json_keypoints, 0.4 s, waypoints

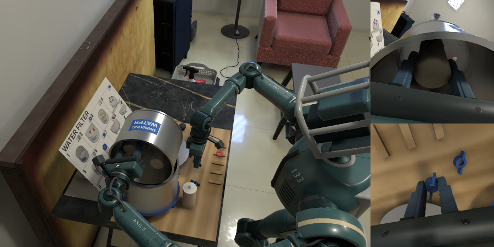R 423 -171 822, -2 8 -100, 6 99 8, 20. L 606 18 1081, 2 -100 3, -91 -1 40, 46. Base. Camera 333 682 1836, 12 -72 -69, -98 -20 3
{"right": {"points": [425.3, -180.7, 941.4, 421.8, -190.4, 820.2, 424.4, -150.6, 823.5]}, "left": {"points": [603.9, 138.3, 1077.6, 575.7, 18.1, 1094.2, 636.3, 18.5, 1067.4]}, "base": [0.0, 0.0, 0.000]}

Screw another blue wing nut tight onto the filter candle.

{"right": {"points": [482.0, -241.0, 997.9, 459.2, -179.3, 897.1, 469.7, -164.6, 905.7]}, "left": {"points": [603.9, 138.1, 1077.6, 580.2, 18.0, 1092.4, 631.9, 18.3, 1069.6]}, "base": [0.0, -0.1, 0.000]}
